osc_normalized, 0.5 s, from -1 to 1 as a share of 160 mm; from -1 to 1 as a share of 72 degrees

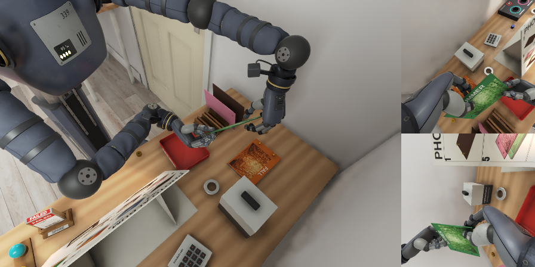R 536 33 198, 85 40 34, 52 -63 -58, 0, tips 15 42 124, 23 53 126, 6 53 125, -10 40 61, -20 38 55. L 633 77 256, -48 16 -86, -61 65 46, 15, tips 14 -32 124, 24 -62 125, 6 -62 125, -10 -40 62, -22 -40 56. Base. Camera 640 -339 743, -20 53 -82, 92 40 3

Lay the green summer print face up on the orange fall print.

[0.014, 0.004, -0.016, 0.009, 0.014, 0.000, 1.00, 0.000, 0.000, 0.000, 0.000, 0.000, 0.000, 0.000, 0.000, 0.000, 0.000, 0.000, 0.000, 0.000, 0.000, 0.000, 0.250, 0.114, 0.247, 0.001, -0.107, -0.032, 0.68, 0.000, 0.000, 0.000, 0.000, 0.000, 0.000, 0.000, 0.000, 0.000, 0.001, 0.002, 0.018, 0.000, 0.000, 0.000, 0.000, 0.000, 0.000]
